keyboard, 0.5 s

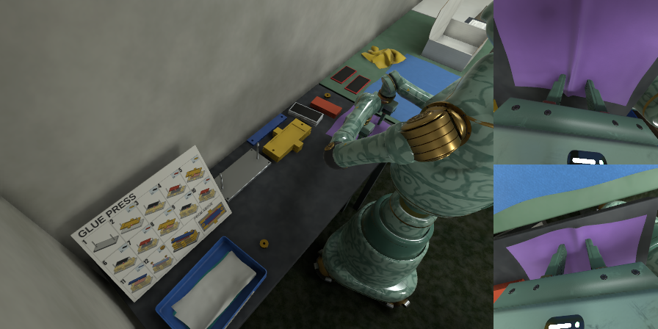R 585 979 995, 0 100 0, 71 0 -70, 37. L 453 979 865, 0 100 0, 71 0 -70, 38. Base. Camera 992, 0 80 60, 100 0 0

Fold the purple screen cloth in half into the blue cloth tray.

R> x8 L> x9
